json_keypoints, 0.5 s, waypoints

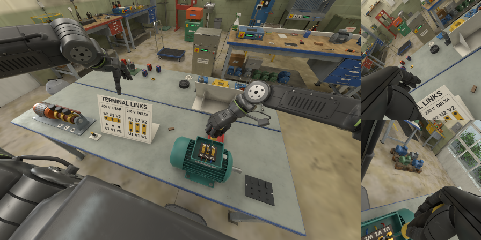R 424 -20 398, 2 1 -100, -55 84 0, 19, tips 17 23 104, 17 53 105, 2 56 105, -10 47 100, -23 50 92. L 443 371 527, 0 0 -100, -98 -21 0, 81, tips 13 10 103, 18 -89 104, 3 -90 105, -11 -90 102, -24 -88 86. Base. Camera 127 28 802, 61 21 -77, 33 -94 0
{"right": {"points": [421.2, -21.2, 518.0, 434.4, -35.9, 398.0, 413.2, -3.5, 398.0], "thumb": [17.2, 23.2, 104.2], "index": [17.5, 52.7, 105.1], "middle": [2.3, 56.1, 105.3], "ring": [-10.4, 47.0, 100.4], "little": [-22.8, 50.0, 91.8]}, "left": {"points": [443.5, 371.0, 647.4, 394.1, 360.3, 527.5, 492.5, 381.4, 527.3], "thumb": [12.6, 10.4, 103.3], "index": [17.7, -89.0, 104.3], "middle": [3.4, -89.5, 105.2], "ring": [-10.5, -90.1, 102.1], "little": [-23.7, -87.9, 85.7]}, "base": [0.0, 0.0, 0.000]}

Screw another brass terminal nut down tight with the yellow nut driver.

{"right": {"points": [419.6, -15.8, 515.2, 418.2, -28.6, 395.3, 426.8, -6.3, 395.2], "thumb": [14.5, 49.8, 93.3], "index": [16.9, 42.0, 101.4], "middle": [4.0, 42.8, 100.1], "ring": [-9.8, 44.4, 99.4]}, "left": {"points": [443.3, 370.7, 647.4, 393.9, 360.1, 527.4, 492.3, 381.1, 527.3]}, "base": [-0.1, -0.1, 0.000]}
